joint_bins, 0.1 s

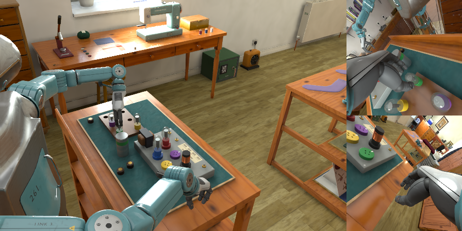R joints 79 2 -92 57 -115 47 -153, 581 60 104, 0 0 -100, 81 58 0, 32, tips 15 23 125, 21 70 126, 4 70 126. L joints -12 73 15 72 110 -96 -104, 284 553 111, 0 0 -100, -11 99 0, 43, tips 15 -19 124, 21 -76 125, 4 -77 126. Torso joints 472. Base. Camera 419 -603 915, 9 82 -56, 100 -9 3

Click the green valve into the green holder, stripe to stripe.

128 128 128 128 128 128 128 86 128 128 128 128 128 128 128 128 128 131 127 124 126 127 129 126 117 128 128 128 128 128 128 128 128 128 128 128 128 128
